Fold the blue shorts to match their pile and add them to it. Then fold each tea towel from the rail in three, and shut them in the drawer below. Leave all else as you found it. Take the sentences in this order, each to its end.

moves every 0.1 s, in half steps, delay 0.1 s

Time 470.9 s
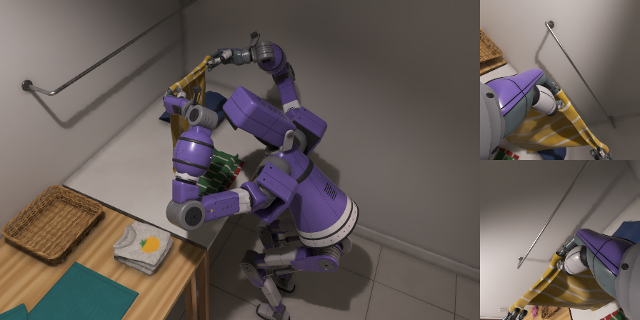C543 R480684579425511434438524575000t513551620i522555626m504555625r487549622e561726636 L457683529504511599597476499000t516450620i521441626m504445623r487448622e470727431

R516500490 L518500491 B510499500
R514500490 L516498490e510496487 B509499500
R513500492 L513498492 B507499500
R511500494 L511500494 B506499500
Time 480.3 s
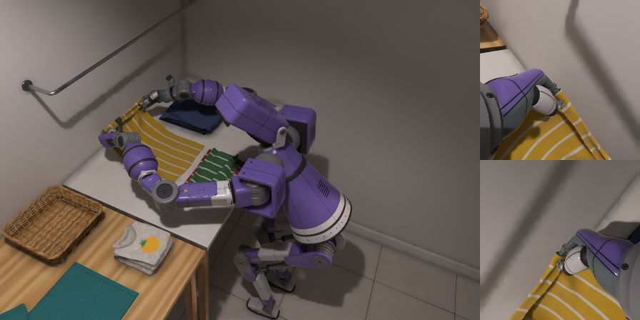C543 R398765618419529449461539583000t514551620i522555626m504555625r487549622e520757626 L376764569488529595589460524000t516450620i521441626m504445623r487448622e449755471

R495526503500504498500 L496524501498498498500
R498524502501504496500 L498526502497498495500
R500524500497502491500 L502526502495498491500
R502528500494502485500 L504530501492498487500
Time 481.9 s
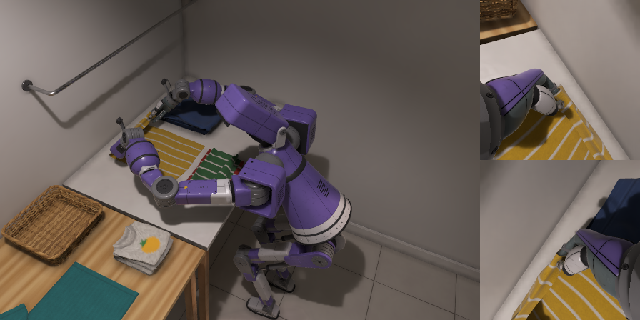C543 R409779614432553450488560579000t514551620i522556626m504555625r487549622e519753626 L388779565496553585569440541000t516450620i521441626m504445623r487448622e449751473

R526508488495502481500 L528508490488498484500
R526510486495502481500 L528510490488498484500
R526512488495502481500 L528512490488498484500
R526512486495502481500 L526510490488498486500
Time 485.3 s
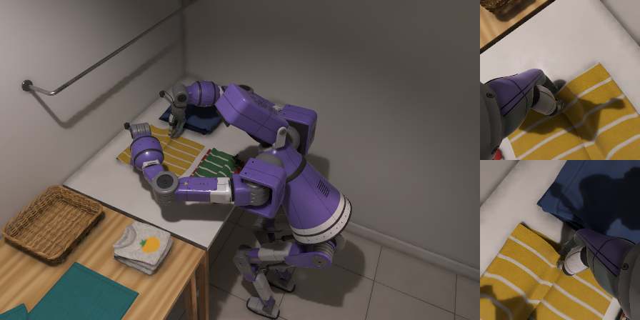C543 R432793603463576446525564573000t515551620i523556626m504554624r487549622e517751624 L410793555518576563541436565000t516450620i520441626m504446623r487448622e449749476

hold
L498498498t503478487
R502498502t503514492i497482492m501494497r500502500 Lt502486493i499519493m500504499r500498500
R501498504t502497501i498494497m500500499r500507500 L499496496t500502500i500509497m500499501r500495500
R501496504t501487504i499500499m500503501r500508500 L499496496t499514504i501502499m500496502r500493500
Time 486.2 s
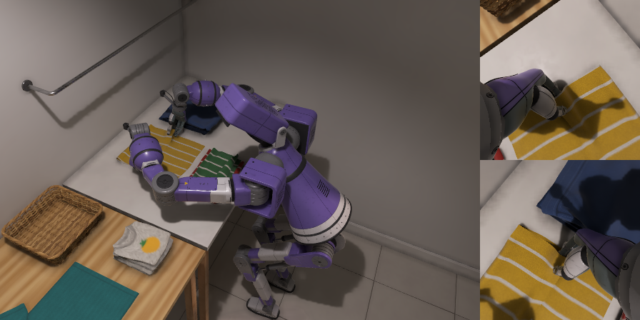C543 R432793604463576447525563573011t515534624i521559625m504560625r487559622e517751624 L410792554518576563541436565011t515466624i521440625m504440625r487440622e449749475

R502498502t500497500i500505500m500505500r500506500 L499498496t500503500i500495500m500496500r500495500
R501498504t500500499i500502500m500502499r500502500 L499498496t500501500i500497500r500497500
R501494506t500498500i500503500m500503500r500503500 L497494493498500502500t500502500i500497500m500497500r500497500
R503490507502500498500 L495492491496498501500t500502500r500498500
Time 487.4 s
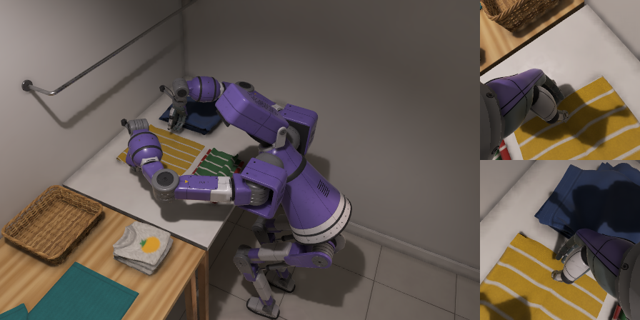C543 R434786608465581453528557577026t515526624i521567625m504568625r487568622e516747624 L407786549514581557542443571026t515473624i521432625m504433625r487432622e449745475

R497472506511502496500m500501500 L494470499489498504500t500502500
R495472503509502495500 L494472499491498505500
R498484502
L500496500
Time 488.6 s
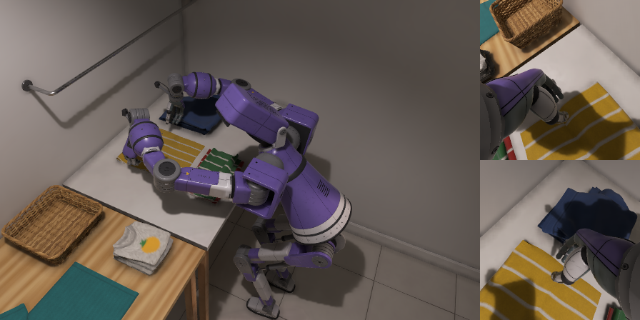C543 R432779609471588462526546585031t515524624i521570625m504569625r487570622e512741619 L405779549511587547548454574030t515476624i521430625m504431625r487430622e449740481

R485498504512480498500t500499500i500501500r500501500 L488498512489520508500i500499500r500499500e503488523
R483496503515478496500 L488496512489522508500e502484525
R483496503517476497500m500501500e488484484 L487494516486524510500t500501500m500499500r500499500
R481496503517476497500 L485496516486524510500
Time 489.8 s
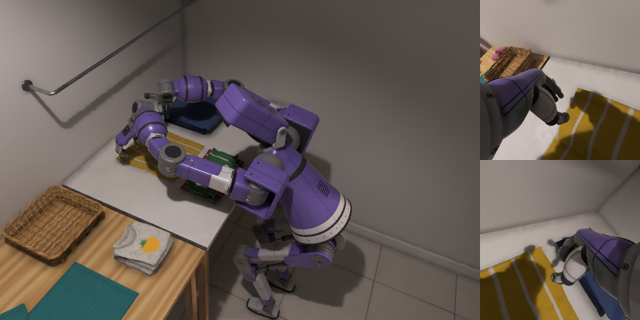C543 R422778612494599485481514597035t514522624i521572625m504572625r487573622e504736609 L396778557508599514587486548035t515478624i521428625m504428626r487428622e452735496

R484500501515476496500t501499500i500501500r500501500 L488500512486524510500t500501500i500499500
R484500501515476496500 L490498513488524510500
R486500502515476496500t500499500m500501500 L490500513488524510500t500501500r500499500
R484500498512474498500t500499500 L492500515491526507500
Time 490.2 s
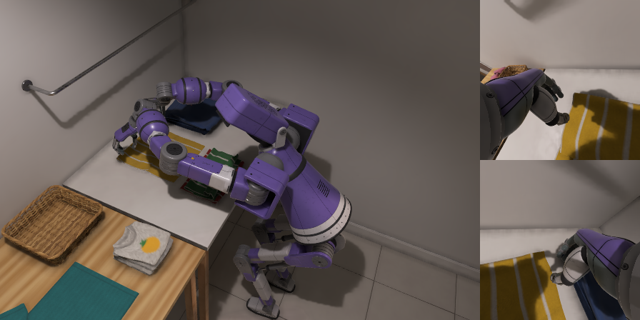C543 R419778614498600495463504593037t515521624i521573625m504573626r487574622e503736607 L393778559502600504595497531037t515479624i521427625m504427626r487426622e452735498

R483502493510472498500 L493502517491528507500t500501500m500499500
R481502493510472498500 L493502517491528507500
R483504493509472497500e500496498 L495504517491528505500
R483506493509472497500 L495506517493528503500
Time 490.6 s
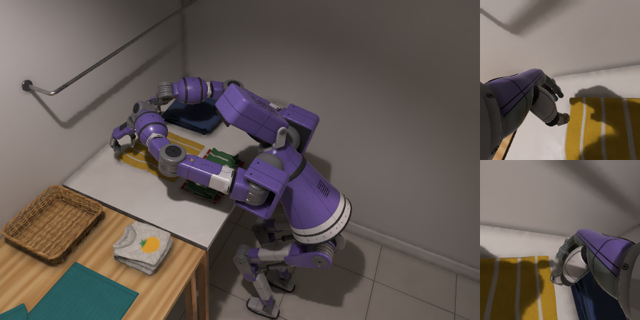C543 R415778614499600497444501583038t515520624i521573625m504574626r487574622e504737609 L390778561501600502600499510038t515480624i521427625m504426626r487426622e452736496

R483506495507472497500t500499500i500501500r501501500 L493508517495528503500t500501500i500499500e500500502
R485510496505472497500 L492510515495528503500
R484510500504472499500m500501500 L490508513495528503500r500499500
R486510502502472500500 L490510511498528502500
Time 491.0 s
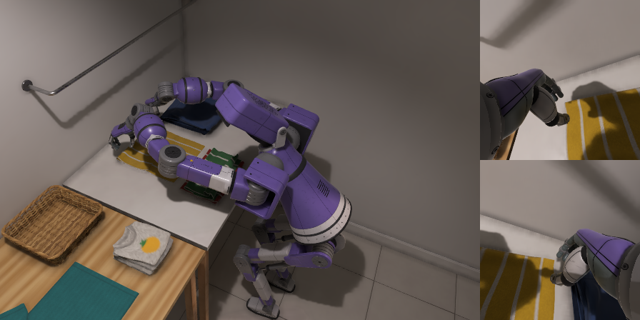C543 R412780613500600500428500569039t515520624i521574625m504574626r488574622e504738609 L389780565500600500599500488039t515480624i521426625m504426626r487426622e451737496

R486510502500472500500 L490510511500528500500
R486512500500472500500 L490512511500528500500
R486512500500470502500t500499500r500501500 L490514511500528500500t500501500i500499500m500499500
R486512502500470502500 L490514511500528500500
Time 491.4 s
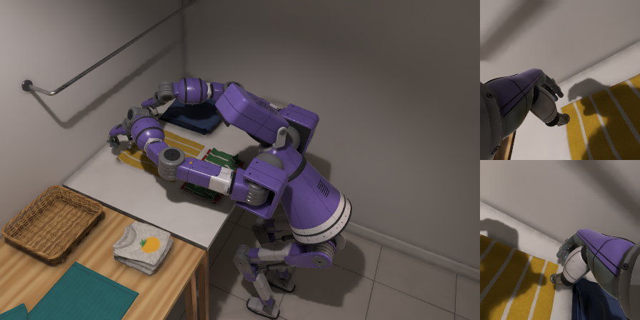C543 R409782613500600500416500554040t515520624i521574625m504575626r488575622e505740610 L387782567499600499595500470040t515481624i521426625m504426626r487425622e451739496

R486514502500472500500 L490512511502530500500
R486514498500474500500 L492514511502528500500
R488512498500474500500i500501500m500501500 L493512507500524500500r500499500
R490512500500478500500 L495510507500520500500
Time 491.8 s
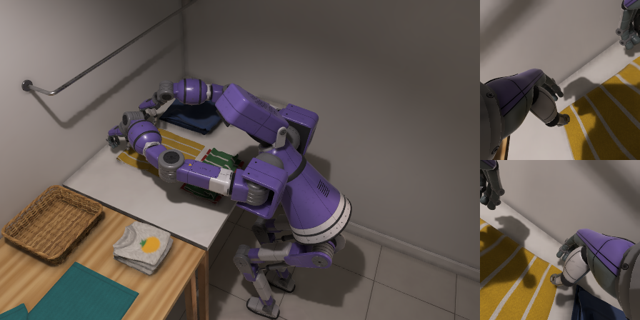C543 R406785613500600500406500533041t515519624i521575625m504575626r488575622e504743609 L385785569499600500586500449041t515481624i521425625m504425626r487425622e451742496

R492508501500482502500 L495510507500518500500
R494506499500486502500 L495508505500514500500
R496506499500492500500 L497504504500510500500
R498504500500496500500 L500502502
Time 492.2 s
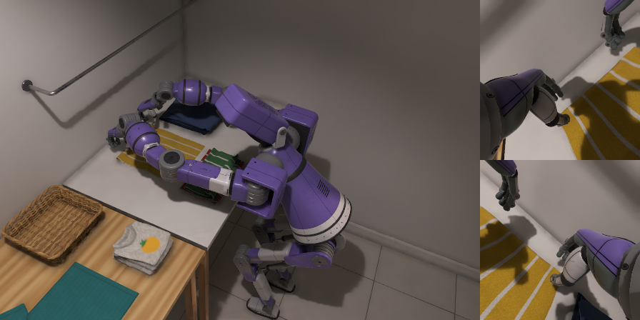C543 R404787613499600500403499523042t515519624i521575625m504576626r488575622e503745608 L384786570499600500580500440041t515481624i521425625m504425626r487424622e451744498

hold
hold
hold
R498508500500500498500m500499500 L498508500r500501500
R498516500498500498500t500501500 L498518500500500498500t500499500m500501500
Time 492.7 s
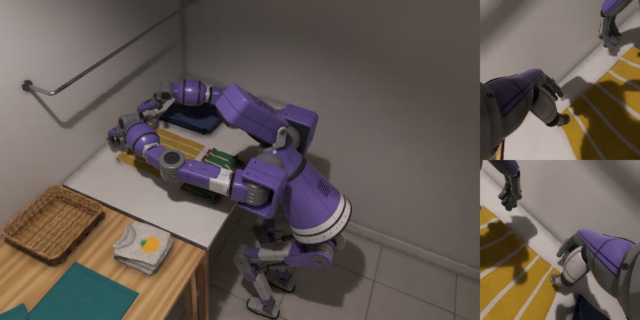C543 R404787613499600500403499523042t515519624i521575625m504576626r488575622e503745608 L384787570499600500580500439041t515481624i521425625m504425626r487424622e451744498

R498522500498500498500i500499500 L498522500i500501500
R498520502498500498500i499500500r500499500 L498520500498500498500i499500500r500501500
R498522502i500499500m500499500 L500520500499500496500i500501500
R498522500498500498500 L500522502i500499500m500501500
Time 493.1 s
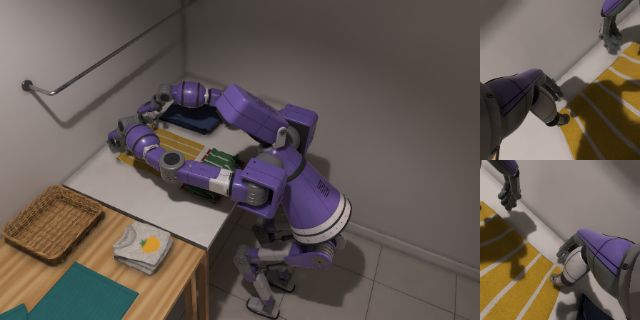C543 R404791613501600499403501522040t515520624i521575625m504575626r488575622e502747606 L384791570501600499580499439040t515481624i521425625m504426626r487425622e452747500

R498522502499500496500t500505500i500497500m500498500 L498522500498500498500t501495500i500502500m500502500
R498518500t500501500i500499500m500499500 L498520500t500499500i500501500m500501500
R498510500 L500512500
R500504500t500498500 Lm500499500
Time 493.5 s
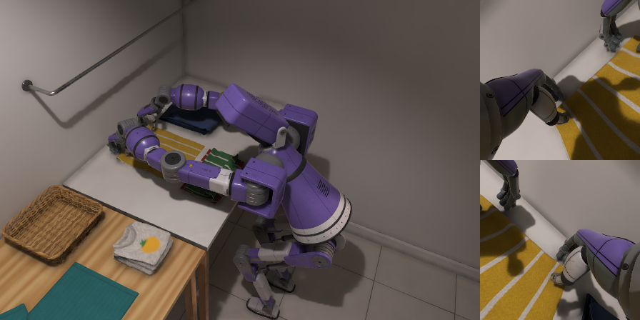C543 R404795613503600498403504522036t515522624i521573625m504573626r488575622e500749604 L383795570503600499580497439036t515478624i521427625m504427626r487426622e452749501

Lt500501500
hold
hold
R500502500 L500502500
R500506500 L500504500
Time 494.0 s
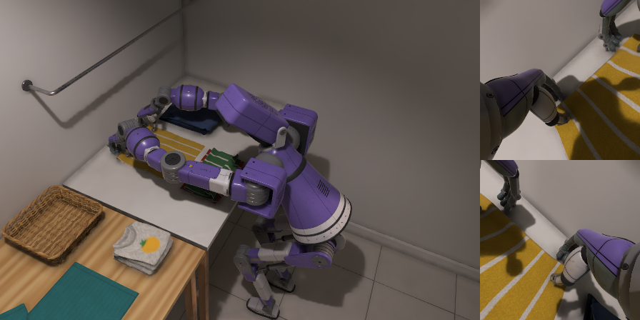C543 R404796613503600498403503522038t515520624i521573625m504573626r488575622e500749604 L384796570503600499580497439038t515480624i521427625m504427626r487426622e452749501

R500508500 L500506500
R500506500 L500506500
R500506500 L500506500
R500506502 L500506500
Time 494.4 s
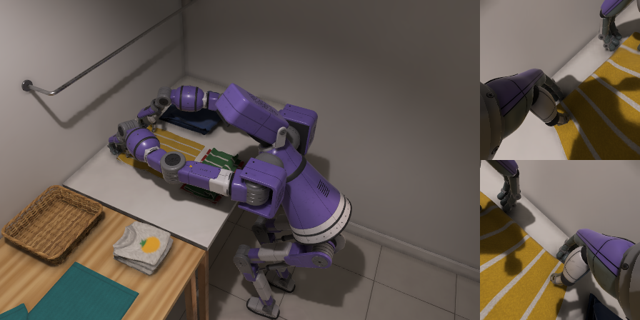C543 R404797613503600498403503522038t515520624i521573625m504573626r488575622e500750604 L384797570503600499580497439038t515480624i521427625m504427626r487426622e452749501

R500506500 L500506500
R500508500m500501500 L500508500
L500510500500500498500
hold
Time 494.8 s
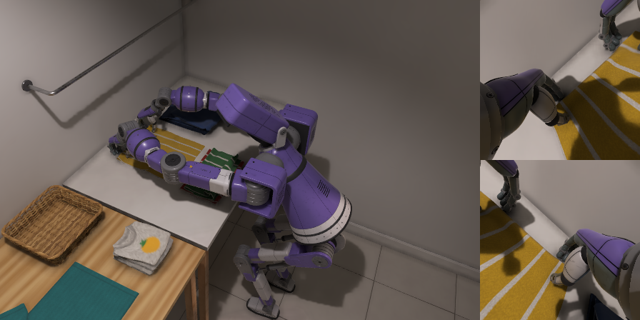C543 R404797613503600498403503522038t515520624i521573625m504573625r488575622e500750604 L384797570502600499580498439038t515480624i521427625m504427625r487426622e452750501

R500508500
Rt500502500i500498500m500499500r500497500 Lt500498500i500502500m500502500r500502500
R502508500t500504500r500494500 L502508500t500495500m500501500r500506500
Rt501511498i500494499m500497499 L502508498t501488498i500506499m500503499
Rt502521495i499488498m500494499r500496500 L504508499t502478494i500512497m500506498r500505500
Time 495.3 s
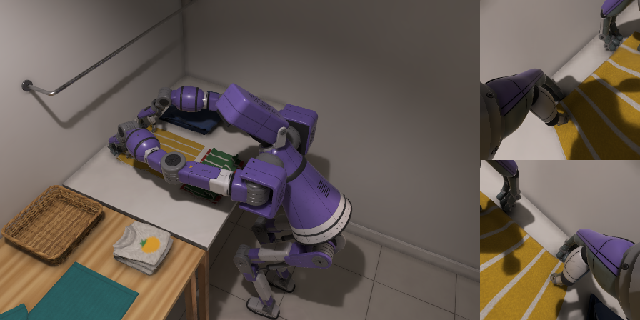C543 R404797613502600498403503522036t515521624i521573625m504572625r488572622e501750604 L384797570503600499580497439036t515479624i521427625m504428625r487428622e452750501

R502508498t502522494i499486497m500493498r500497500 Lt502477493i500514497m500507498r500503500
R504508499t503525490i499483496m500491498r500497500 L502506498t503474490i499516496m500509498r500503500
R504506499t502518492i500487496m500492498r499495500 Lt502484494m500508499r500503500
R504504499t501509497i500492498r499495500 L503504496t501491497r500504500
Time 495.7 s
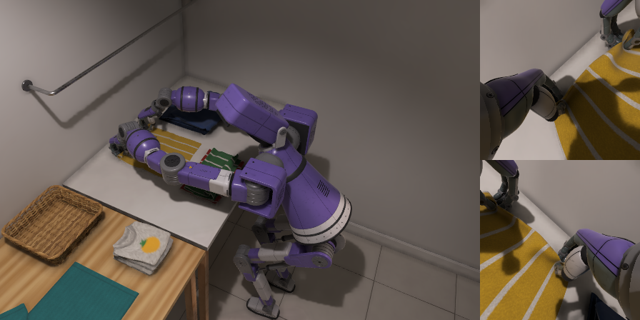C543 R404798613503600498403503522001t517546618i520560623m504563623r488566622e501750606 L384798570503600499580497439000t517454618i520440623m504437622r487434622e452750500

R502506498t500506498i500492498m500497500r500495500 L503506496t501494498i500509498m500504500r500505500
R502508498t500504499i500492498 Lt501496499i500508498r500505500
R502508498t500503500r500497500 L502508498t500497500i500508499r500504500
R504508499i500493498m501497500 Lt500498500m501503500r500503500
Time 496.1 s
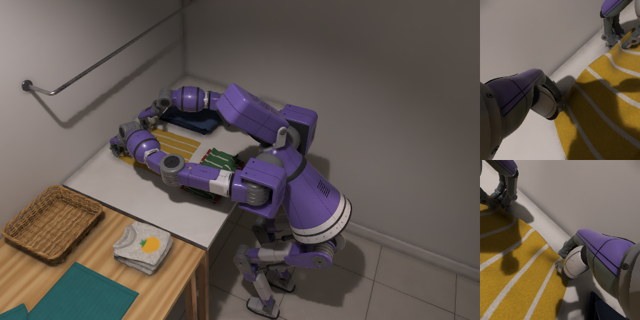C543 R405798613502600498403503522000t517546619i521560624m504560623r488561622e502750606 L385798570503600499580497439000t517453619i520440624m504440623r487439622e452750499

Rt500506499i500491498m501496500r500498500 L504510499t500495499i500509498m501504500r500502500
R504510499t500510496i499488497m500495499r500498500 L505510497t500494498i500510497m500505499r500503500
Rt501514494i499485495m500493498r500498500 Lt501491496i500511496m500506498
R504510499t501516492i499484494m500492497r500498499 L503510496t501489496i500513496m500506498
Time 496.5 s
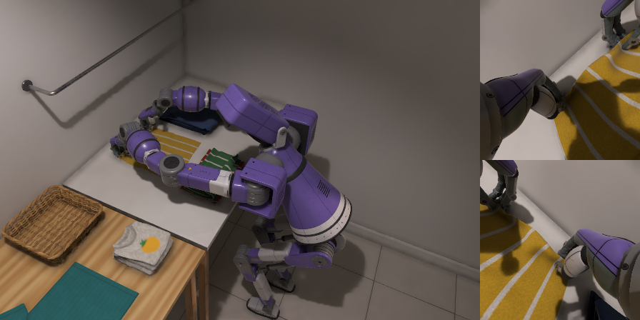C543 R405797613502600498403502522000t517546620i521560625m504559624r487558622e502751607 L385797570503600500580498440000t517454620i521440625m504441624r487443622e451750498

R504510499t502518491i499482493 Lt501485493i499515494m501507497
R504510499t502520489i499481492m501491496r500498500 L504508499t502481490i499519493m501509497r500501500
R504508499i500480492 L504508499t502480489i499520492m501510496r500502500
Rt503521489 L505508497t502479489
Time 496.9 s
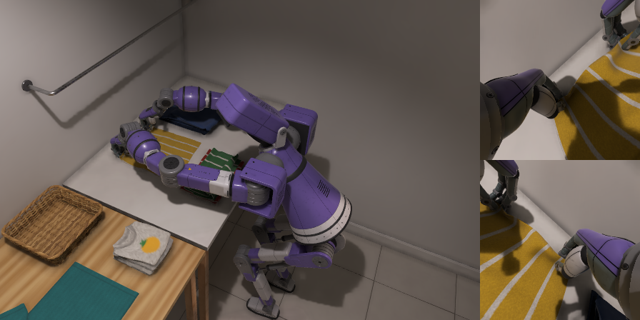C543 R405797612502600498403503522000t516547620i519560625m504558624r487556622e503751608 L386797570503600500580498440000t517453620i521440625m504442625r487444622e451750497

R504510501r500499500 Lt502478488i498521491
Rm500490496 Lm500510495r500501500
R502508498 Lm500511495
Rr500499500
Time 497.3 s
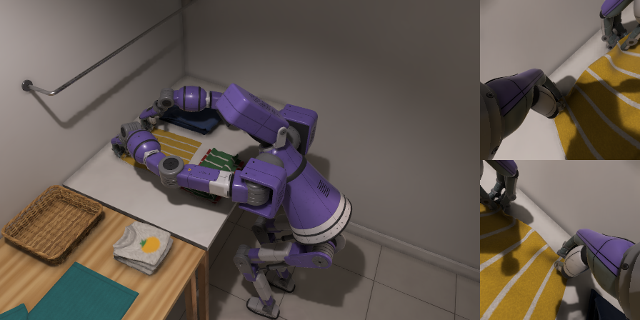C543 R406797613502600498403503523000t518547620i523560625m504558624r487555622e503751609 L387797570503600500579497439000t516453620i518440625m504443625r487446622e451750497

Rt501521488i497479491
R500510500
hold
hold
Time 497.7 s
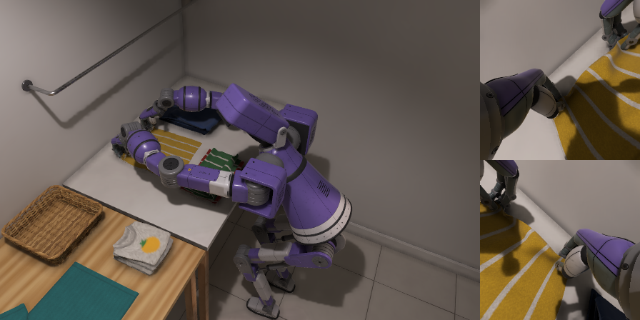C543 R406797612502600498403503522000t516547620i518561625m504557624r487554622e503751609 L386797570503600500579497439000t516453620i518440625m504443625r487446622e451750496

hold
Lt503478488
hold
R502506500500502498500 L498506498r500501500
R502502498 L501502496498500502500
R504496499502500500500 L503496496
R507490497502500502500 L503488496499500504500
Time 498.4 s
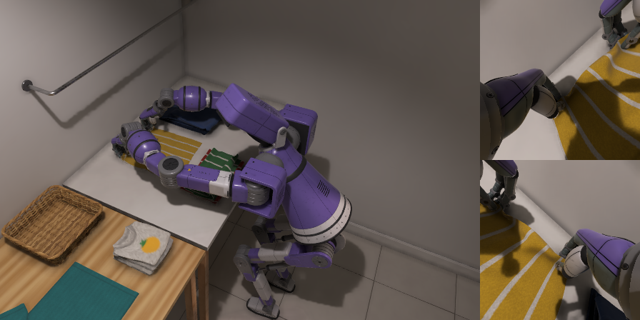C543 R406797612503600499403503523000t515547620i518561625m504557624r487554622e503750609 L387797569502600499579498439000t516453620i518440625m504443625r487447622e451750496

R507482497503500505500 L505480497501500504500i502522491
R509476497503500505500 L509476495501500506500
R511474496503500505500 L513474494501500506500
R513474494503500507500 L513474494503500507500
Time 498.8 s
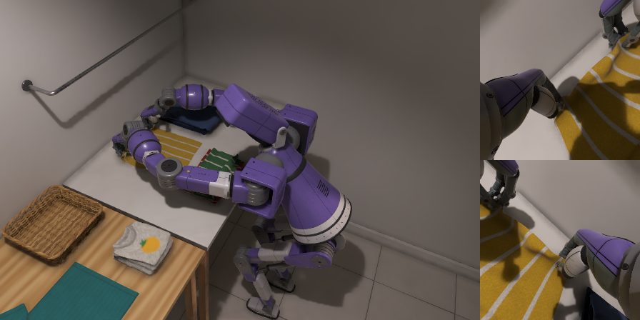C543 R408793612500600501403499523000t515547620i518561625m504557624r487554622e506749613 L388793568499600500579501439000t516453620i516440625m504443625r487447622e450748492

R515474494503500507500 L515474494505500507500t503478488
R517472495503500507500 L517472495503500507500
R517474493503500507500 L517474493503500507500
R517474493503500507500 L517476493503500507500
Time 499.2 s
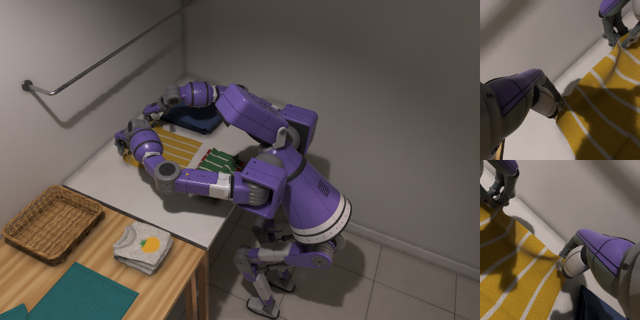C543 R411787610494600504403494523000t515547620i518561625m504557624r487554622e510747618 L391787567493600502579507439000t516453620i516440625m504443625r487447622e449746486

R517476493503500507500 L519476493503500507500
R517478493503500507500 L519476493503500507500
R519480493503500507500 L520478491503500507500
R520478491503500507500e521486520 L520480491503500507500e502486476
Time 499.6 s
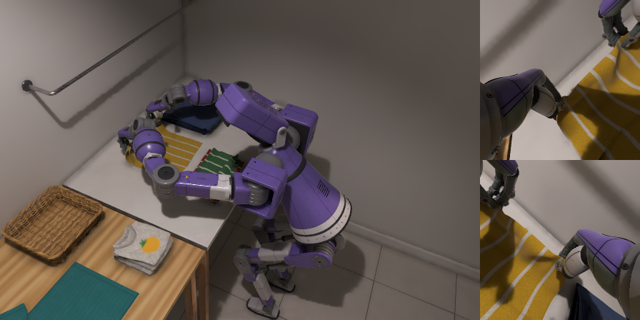C543 R415782609489599506403487523000t515547620i518561625m504557624r487554622e516745623 L395782565487599505579513440000t516453620i516440625m504443625r487447622e449744478

R519480493503500507500 L520480491503500505500
R520480491503500507500 L522480491503500507500
R522482491501500506500 L522482491503500507500
R522482491503500507500 L524482492503500507500
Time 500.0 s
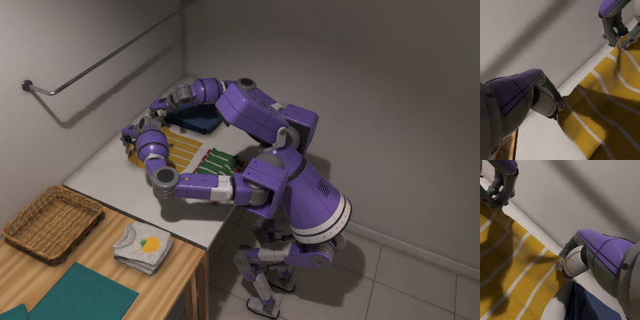C543 R419778607484598508404482523000t515547620i518561625m504557624r487554622e519744626 L399778564483598507578518440000t516453620i516440625m504443625r487447622e449742474

R522484491503500507500 L522484489503500507500
R522482491503500507500 L524484490503500507500
R522482491503500507500 L524484490503500505500
R524484492503500507500 L524484490503500507500
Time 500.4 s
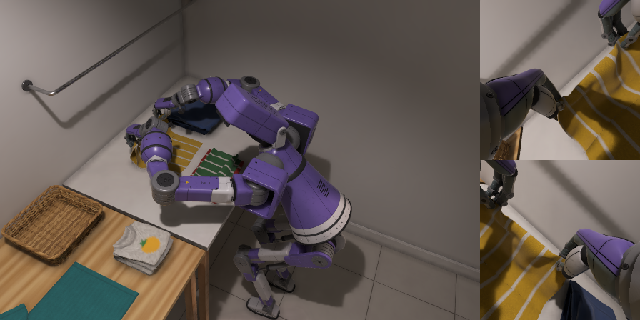C543 R424774605478597511405476522000t515547620i518561625m504557624r487554622e524743629 L405774562478597510577524441000t516453620i516440625m504443625r487447622e449741468

R524486490503500507500 L524484490503500507500
R524486490503500507500 L526486490503500507500
R524488490503500507500 L524488490503500507500
R522490489501500504500e517492509 L524488490503500505500e503494482
